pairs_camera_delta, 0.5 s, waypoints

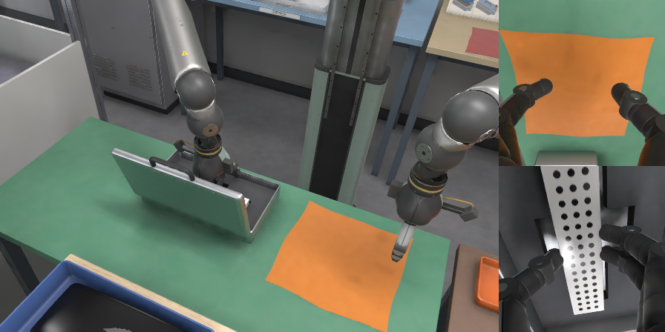R -88 63 1056, 1 68 74, 46 -66 60, 33, tips 0 -26 144, 23 24 146, 0 25 146, -23 79 145. L 298 144 844, -2 75 66, -48 57 -66, 58, tips 0 39 145, 23 -103 129, 0 -37 146, -23 -103 129. Base. Camera 799, 3 -74 -67

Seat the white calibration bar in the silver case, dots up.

R: position x=+3 y=-3 z=+8 rotation rx=+0.0 ry=-0.1 rz=+0.1 grip=-14 thumb thumb_x=+0 thumb_y=+30 thumb_z=-13 index index_x=+0 index_y=-24 index_z=-8 middle middle_x=+0 middle_y=-25 middle_z=-9 ring ring_x=+0 ring_y=+1 ring_z=+0 | L: position x=+0 y=+0 z=+0 rotation rx=+0.0 ry=+0.0 rz=-0.1 grip=+1 thumb thumb_x=+0 thumb_y=+0 thumb_z=+0 index index_x=+0 index_y=+0 index_z=+0 middle middle_x=+0 middle_y=+0 middle_z=+1 ring ring_x=+0 ring_y=+0 ring_z=+0 | base forward=+0 left=+0 turn_left=+0.0
